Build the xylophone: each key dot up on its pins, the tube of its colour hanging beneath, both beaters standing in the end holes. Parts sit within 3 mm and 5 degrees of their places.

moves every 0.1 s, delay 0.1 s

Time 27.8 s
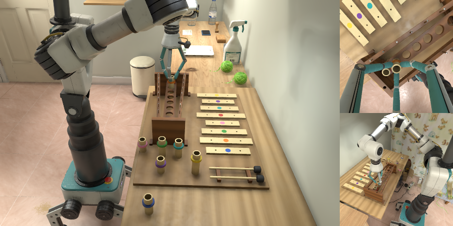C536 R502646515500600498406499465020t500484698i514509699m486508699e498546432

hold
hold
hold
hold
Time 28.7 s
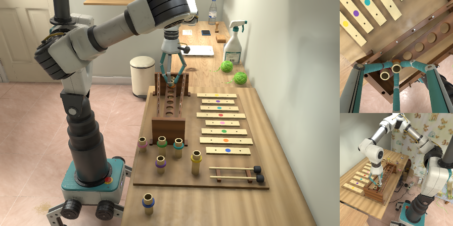C536 R502646515500600498406499465024t500482698i516510699m485509700e498545432

R502473482t500497500i502501500m498501500
R506474465t500497500i503501500m497501500e486491461
R508478450i503501500m496502500e482495447
R510484440t500498501e479500440
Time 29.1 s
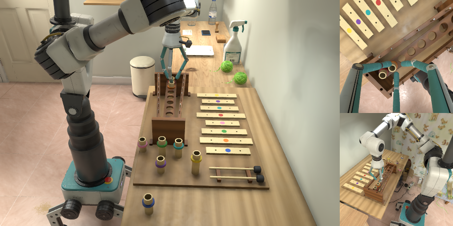C536 R505638505500600499406500465030t500478698i519511699m482511699e494542420

R510489436t500498501e477505438
R511493435i501501500m499501500e475509439
R511496435e473513440
R511498435500500500500e471517443
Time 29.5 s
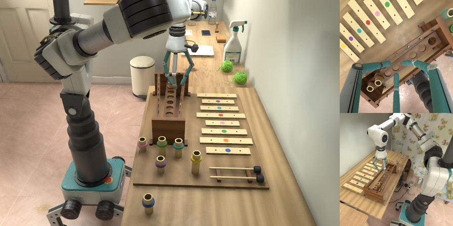C536 R509635482500600499406500465034t500477699i520512699m480512699e486544399

R511500435e469518447
R511502435e467520449
R511503435e465520452
R511505435e465522456
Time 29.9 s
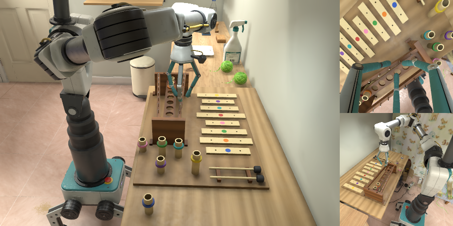C536 R513636462500600500406500465034t500477699i520512699m480512699e477549385

R511505435e465523460
R511507436e466524464
R511507436e466522468
R511508436e466524470
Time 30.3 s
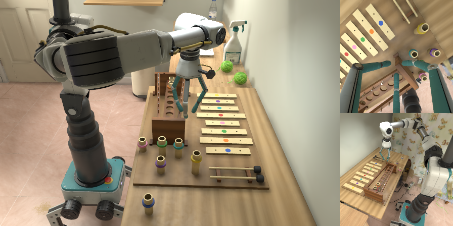C536 R518638437500600500406500465034t500477699i520512699m480512699e463558368

R510509436e467522474
R510511438e471523478
R510512442e474519482
R507512455500500500500
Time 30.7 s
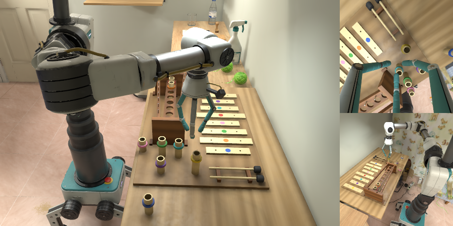C536 R522642415500600500406500465034t500477699i520512699m480512699e453566360

R505511469
R502507484
hold
hold
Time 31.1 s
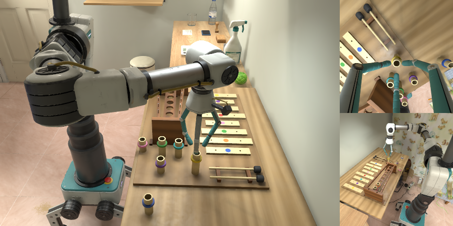C536 R523646407500600501406500465034t500477699i520512699m480512699e450569358

hold
hold
R500508502
R500517502499500499500
R500523502
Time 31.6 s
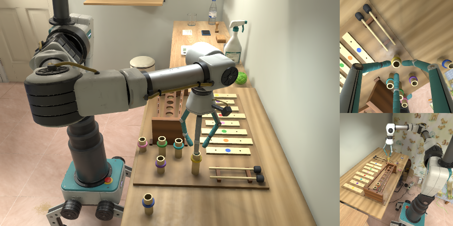C536 R524647407500600500406500465034t500477699i520512699m480512699e449569357

R499522502
R499515501
hold
R499501501500500500500
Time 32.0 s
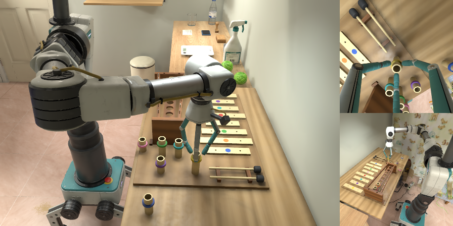C536 R524654407500600499406500465034t500477699i520512699m480512699e450571357

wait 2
Rt500505500i497498500m504498500
hold
Rt500505500m504498500
Rt500505500i497498500m504497500
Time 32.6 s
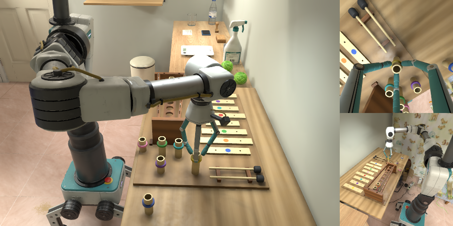C536 R524655407500600499406500465028t500481699i518511699m482511699e450571357

Ri497498500
Ri497498500m503498500
Rt500503499i497498499m504497499
Rt500509497i490494497m510494496
Rt500514495i484491494m517490493
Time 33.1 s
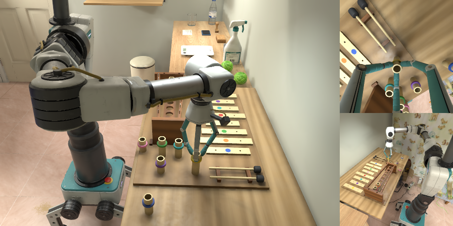C536 R524655407500600499406500465022t500484700i516510699m485509700e450571357

Ri483490493
R499495503
R500488505
R502480515i484491494
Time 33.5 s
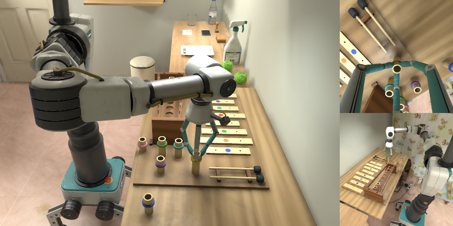C536 R524654407500600499406500465020t500485699i515509699m486509699e451571357

R504474529
R504470544
R504468554
R502467559500500501500
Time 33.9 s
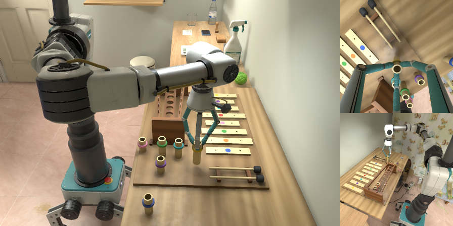C536 R525646417500600499406500465020t500485699i515509699m486509699e458565362

R500466560e530475526
R497466560e528474528
R495466560e526475529
R493467560e524476530
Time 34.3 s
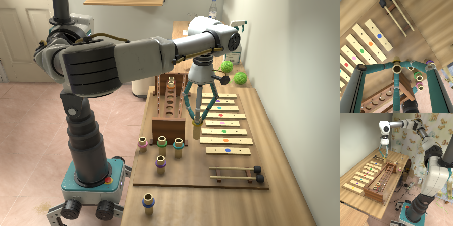C536 R525636435499600499406499465020t500485699i515509699m486509699e466558370

R492467559
R489468560
R486470560
R483473561e519477537
